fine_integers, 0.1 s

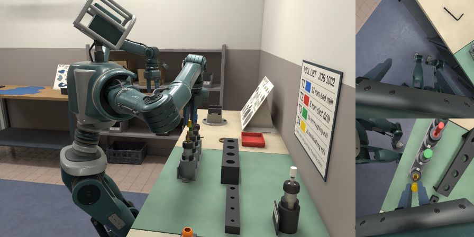R 276 -306 224, -1 17 -99, 100 4 0, 15. L 341 240 231, 0 0 -100, 0 -100 0, 110. Base. Camera -183 -1179 512, 41 87 -27, 90 -43 0
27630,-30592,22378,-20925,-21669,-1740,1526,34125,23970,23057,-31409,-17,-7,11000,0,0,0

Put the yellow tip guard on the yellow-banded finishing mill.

27860,-29534,21488,-20593,-21957,-1821,34,34097,23946,23078,-31414,-17,-9,11000,13,-5,1
